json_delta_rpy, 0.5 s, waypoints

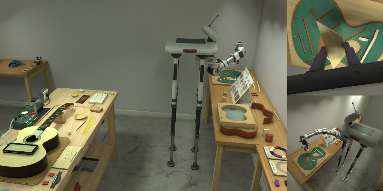R 552 583 196, 0 3 -100, 43 -90 -3, 42. Base. Camera -18 -2748 1256, -16 89 -43, 99 17 -1

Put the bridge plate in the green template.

{"arm": {"position": {"x": -49.5, "y": 35.0, "z": -99.1}, "rotation": {"roll": -1.2, "pitch": -0.2, "yaw": -18.6}, "grip": 0.29}, "base": {"forward": -0.1, "left": -0.2, "turn_left": 0.0}}
